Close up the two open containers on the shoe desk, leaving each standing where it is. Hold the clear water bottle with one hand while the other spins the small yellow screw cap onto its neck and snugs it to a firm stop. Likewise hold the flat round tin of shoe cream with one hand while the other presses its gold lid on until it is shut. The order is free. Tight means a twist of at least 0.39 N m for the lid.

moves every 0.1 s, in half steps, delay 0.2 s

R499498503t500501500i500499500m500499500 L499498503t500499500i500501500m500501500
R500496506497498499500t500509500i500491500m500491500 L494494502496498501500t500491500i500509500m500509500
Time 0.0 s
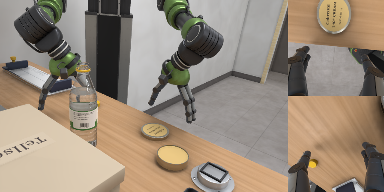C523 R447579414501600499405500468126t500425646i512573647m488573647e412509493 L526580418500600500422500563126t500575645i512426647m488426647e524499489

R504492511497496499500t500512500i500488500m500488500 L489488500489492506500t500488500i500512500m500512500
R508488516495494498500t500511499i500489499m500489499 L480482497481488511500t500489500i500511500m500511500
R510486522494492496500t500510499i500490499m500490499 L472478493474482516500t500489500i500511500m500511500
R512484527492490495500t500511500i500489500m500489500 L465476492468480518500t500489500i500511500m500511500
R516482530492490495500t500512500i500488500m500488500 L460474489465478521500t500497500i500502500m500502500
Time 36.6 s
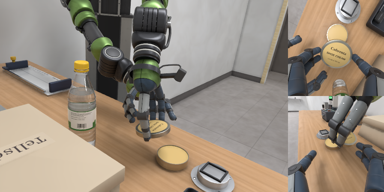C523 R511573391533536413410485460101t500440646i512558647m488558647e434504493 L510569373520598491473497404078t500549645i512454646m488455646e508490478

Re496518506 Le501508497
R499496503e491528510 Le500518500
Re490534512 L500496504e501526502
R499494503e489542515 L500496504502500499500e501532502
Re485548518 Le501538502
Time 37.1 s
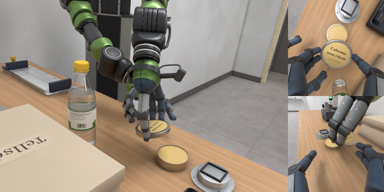C523 R511573391533536413410485460101t500440646i512558647m488558647e432508495 L510570373520598491473497404078t500549645i512454646m488455646e508493479

Re485554518 Le501544502
Re487556518 Le501548504
Re487560518 Le501552504
Re489562515 Le501554502
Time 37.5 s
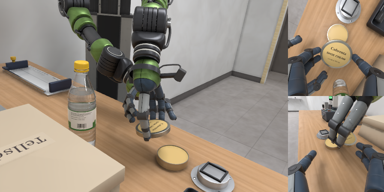C523 R511573391533536413410485460101t500440646i512558647m488558647e430516498 L510569373520598492472498404078t500549645i512454646m488455646e508500480

Re489564515 Le501556502
Re490564512 L499496503e500556500
Re491564510 Le499556498
Re493564509 Le500554496
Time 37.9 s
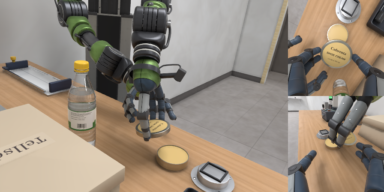C523 R511573391533536413410485460101t500440646i512558647m488558647e428527501 L510569373520598492472498404078t500549645i512454646m488455646e509510482

Re494562507 Le500554496
Re496562506 Le500552494
Re497562503 Le499552492
Re497562503 Le501550491
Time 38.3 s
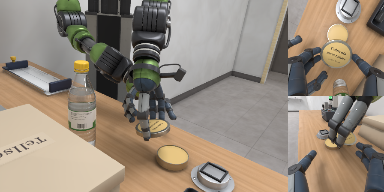C523 R511572391533536413410485460101t500440646i512558647m488558647e426537503 L510569373520598492472498404078t500549645i512454646m488455646e508519482

Re498560501 Le500550489
Re500558500 L499498503e500548489
Re501556497 Le500546489
Re501554497 Le500544487
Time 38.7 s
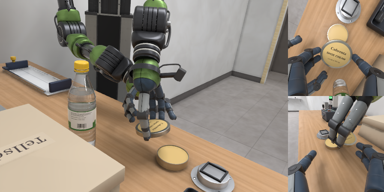C523 R511572391533536413410485460101t500440646i512558647m488558647e426547504 L510569373520598492472498404078t500549645i512454646m488455646e508528481

Re502550495 Le500540487
Re502544495 Le500534489
R499498503e502536495 Le500528489
R499500503e502530495 L499498503e501522491
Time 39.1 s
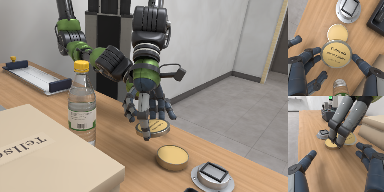C523 R511572392533536413410485460101t500440646i512558647m488558647e426555504 L510569374520598492473498404078t500549645i512454646m488455646e508535479

Re502524495 L499500503e501518491
Le500514494
hold
hold
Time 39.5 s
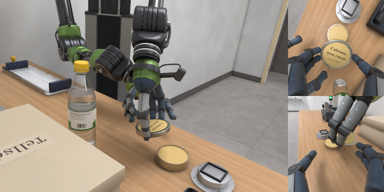C523 R511573392533536413410485460101t500440646i512558647m488558647e426560503 L510569373520598492473498404078t500549645i512454646m488455646e508538478

hold
hold
L513518495502498499500
L526538488504498499500
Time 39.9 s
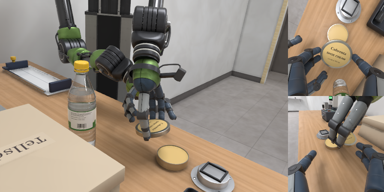C523 R511572392533536413410485460101t500440646i512558647m488558647e426561503 L510569373520598492473498404078t500549645i512454646m488455646e508539478

L541552483506496498500
L547554483504498500500
L549546484504498505500
L549536488503498507500
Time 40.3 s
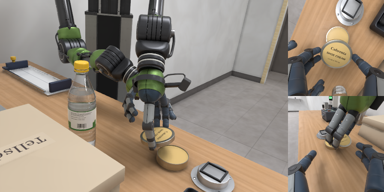C523 R511573392533536413410485460101t500440646i512558647m488558647e426561503 L515576371521598495474501403078t500549645i512454646m488455646e510537476

L541520489
L534510494501500504500
L524504495
L516500498501500502500
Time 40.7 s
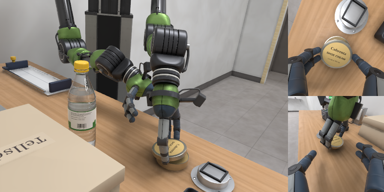C523 R511573392533536413410485460101t500440646i512558647m488558647e426561503 L522581369517598497475501403078t500549645i512454646m488455646e514535474

L510502498502500510500
L508504499503500520500
L506508500505500526500
L504508500508500527500
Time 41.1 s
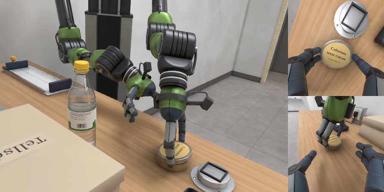C523 R511573392533536413410485460101t500440646i512558647m488558647e426561503 L524582368511599498474501403078t500549645i512454646m488455646e517533473

L503508503505500519500
L501506502
hold
L499502503501500502500
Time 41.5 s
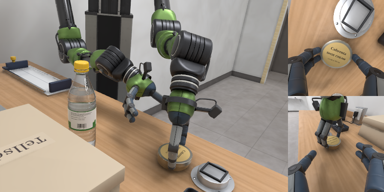C523 R511573392533536413410485460101t500440646i512558647m488558647e426561503 L525583368501600501474501403077t500549645i512454646m488455646e520530471

hold
hold
hold
R516524492497500497500
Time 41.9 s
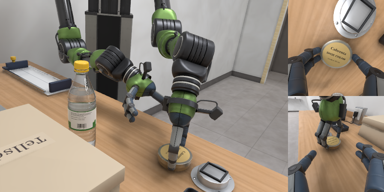C523 R511573392533536413410485460101t500440646i512558647m488558647e426561503 L525583368500600501474501403077t500549645i512454646m488455646e520530471

R535548479491502493500
R552564451485508489500
R561562424482514487500t500503500i500497500m500498500
R552550410486516490500t500504500i500495500m500496500
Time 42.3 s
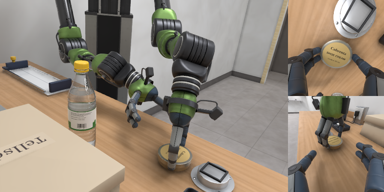C523 R515578388533531411409487461101t500440646i512558647m488558647e429559501 L525583368501600501474501403078t500549645i512454646m488455646e520530471

R539534409490514495500t500504500 L499498503
R524520423t500504500i500496500m500496500 L499494503
R517512438t500502500i500499500m500499500 L497490503
R509506460t500504500i500497500m500497500 L497490503
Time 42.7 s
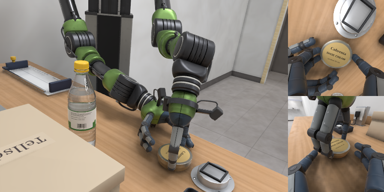C523 R524585373528524407406488469092t500445646i512553647m488554647e440547487 L525583368500600501474501403077t500549645i512454646m488455646e520530471

Rt500505500i500495500m500496500
Rm500496500
Rt500505500i500495500m500496500
Rt500505500i500495500m500496500
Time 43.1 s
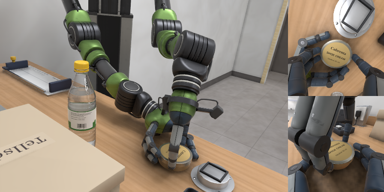C523 R525586369527524407406488469083t500450646i512549647m488551647e444539481 L525583368500600501474501403077t500549646i512454646m488455646e520530471

Rt500505500i500499500m500496500
R497496503t500505500i500501500m500495500
Rt500505500m500495500
Rt500500499m500495500
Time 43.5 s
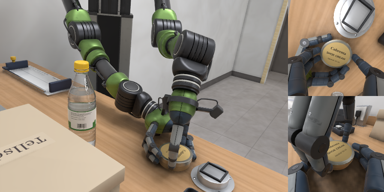C523 R525587369527524407406488469075t500455646i512549647m488546647e445539480 L525583368500600501474501403077t500549646i512454646m488455646e520530471

Rt500502500i500497500m500499500
Rt500504500i500495500m500498500
Ri500496500
Rt500504500i500496500m500496500
Rt500504500
hold
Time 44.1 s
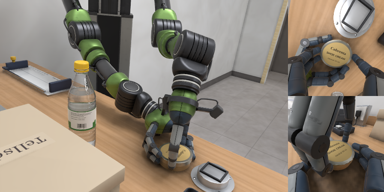C523 R525587369527524407406488469073t500457645i512548646m488546647e445539480 L525582368500600501474501403077t500549646i512454646m488454646e520530471

hold
hold
hold
L497496503
hold
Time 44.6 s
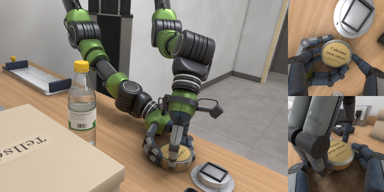C523 R525587369527524407406488469073t500457645i512547646m488546647e445539480 L525583368500600501474501403077t500549646i512454646m488454646e520530471

hold
hold
Rt500507499i500495500m500493499 L497500503t500489499i500510500m500509500
Rt500505500i500496501m500494500 L497504503t500479497i500518499m500517499
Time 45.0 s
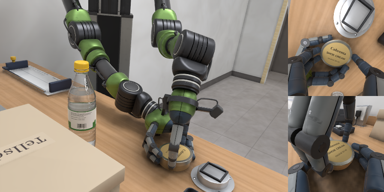C523 R525587369527524407406488469072t500457646i512547646m488546647e445539480 L525582368500600501474501403077t500549646i512454646m488455646e520530471

Rt500501500i500499500m500498500 L497508503t500470495i500525498m500524498
Rt500498500i500502500m500501500 L498512505i500525497
Rt500498500i500503500 L500518504t500470495i500526497m500525497
R497494503499500498500m500501500 L500524504
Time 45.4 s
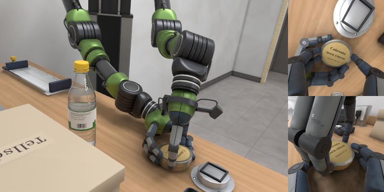C523 R525587369527524407406488469073t500456645i512546647m488546647e445539480 L525583368500600501474501403074t500546645i512455646m488455647e520530471

L500528504
Ri500499500 L500532504
Ri500499500 L500532504
Rt500506500i500496500m500495500
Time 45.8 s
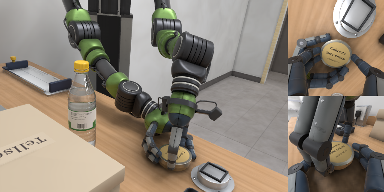C523 R525586369528523407406488469079t500453645i512548647m488549647e445539480 L525584368501600501474501403074t500546645i512455646m488455646e520529470

Rt500511500i500493500m500491500
Rt500514499i500491500m500488500
Rt500511499i500495500m500490500 L500530506
Rt500507499i500501500m500493500
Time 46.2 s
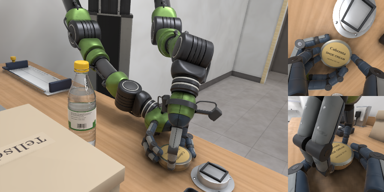C523 R525586369528523407406489469074t500455646i512542647m488549647e445538480 L524584368501600501474501403074t500546645i512454646m488455646e520528470

Rt500504500m500495500 L500528506
Rt500502500i500501500m500498500 L500516506
Rt500500501m500501500 L500502506t500478497i500520498m500519498
Rt500499500i500501500m500502500 L500500506t500492500i500507500m500506500
Rt500498500i500503500m500503500 Lt500501500i500499500m500499500
Rt500496500i500504500m500505500 Lt500502500i500498500m500498500
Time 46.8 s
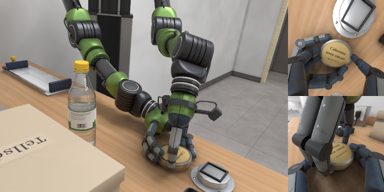C523 R525586369528523407406489469076t500453646i512542647m488550647e445539480 L524584368501600502474502403075t500546645i512454646m488455646e520529470

Rt500487500i500515500m500512500 Lt500503500i500497500m500497500
Rt500486500i500515500m500509500 Lt500503500i500496500m500496500
Rm500504500 L500498504t500504500i500495500m500495500
R498496505t500494499m500499500 Li500498500m500497500
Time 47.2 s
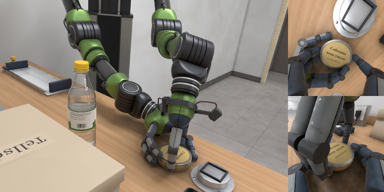C523 R525586369527523407405489469098t500442646i512554647m488560647e445539480 L525584368500600502474502403082t500550645i512451646m488451646e520530471

Lt500502500
Rt500498499 Lt500500501
Rt500500499
Rt500501500
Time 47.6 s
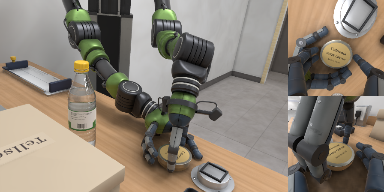C523 R525586369528523407406489469105t500437645i512559647m488560647e445539480 L525584368500600501474501403087t500553645i512448646m488449646e520530471

hold
Rt500501501
Rt500502501
hold
Rt500502500 L497494503
L499474503
L497450499499500498500
Rt500501500 L497424486501502491500
L493408477499502481500
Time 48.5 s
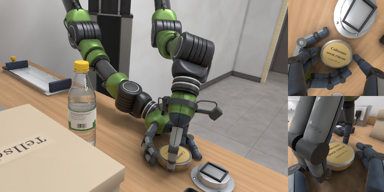C523 R525586369528523407406489469103t500440645i512559647m488560647e445539480 L525582368500600501474501403087t500553646i512448646m488449646e520530471

L479402484495502470500
R495496508 L463406503489500459500
R489492528 L452422524486500458500
R482488549 L453442539487498464500
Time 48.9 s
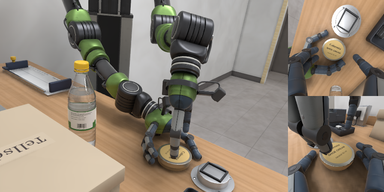C523 R525586369527524407406489469102t500440645i512559647m488560647e444539480 L523567365514599499474503404087t500553646i512449646m488449646e516527468

R474478574 L466464536491498476500
R471464588
R468444593
R469426588
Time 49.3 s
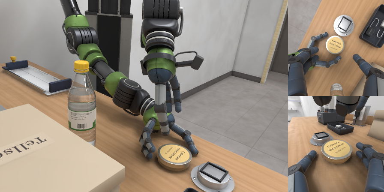C523 R523585376528524407406489469102t500440645i512559647m488560647e438551491 L518560370529596494474501403087t500553646i512449646m488449646e509533473

R471422577
R476430562
R483452540
R491472522
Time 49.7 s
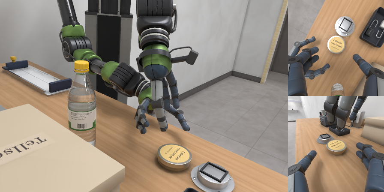C523 R518574389528524407406489469102t500440645i512559647m488560647e430560503 L517560370530595493475501403087t500553646i512449646m488449646e509533473

hold
hold
R499498503
hold
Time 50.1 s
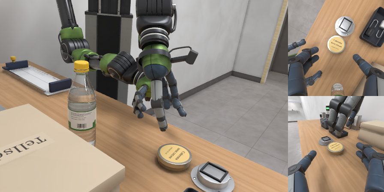C523 R517570393528524407406489469102t500440645i512559647m488560647e429561505 L517560370530595494475501403087t500553646i512449646m488449646e509533473

hold
hold
hold
hold
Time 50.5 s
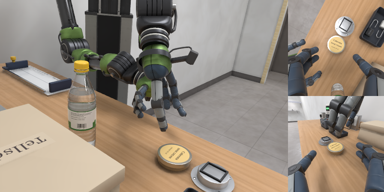C523 R517570393527523407406489469102t500440645i512559647m488560647e429561506 L517560370530595493475501403087t500553646i512449646m488449646e509533473

hold
hold
hold
hold
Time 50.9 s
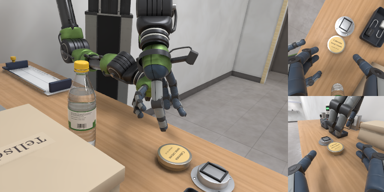C523 R517570393527523407406489469102t500440645i512559647m488560647e429561506 L517560370530595494475501403087t500553646i512449646m488449646e509533473

done
